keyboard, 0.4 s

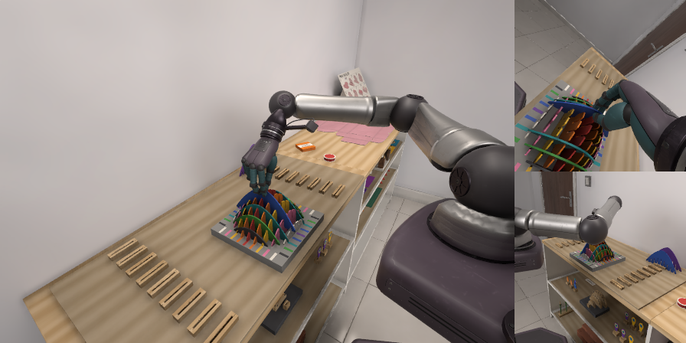R -2 369 577, -6 100 -7, -56 -9 -82, 1, tips 15 37 124, 23 53 126, 7 52 126, -10 43 56, -22 42 51. Base. Camera 524, -2 48 88, 100 5 0

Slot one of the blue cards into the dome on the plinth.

> a10 r15 s3 i3 e2 l2 z14 thumb 0 -5 0 index 0 8 0 middle 0 8 0 ring 0 -2 5 little 0 -2 5
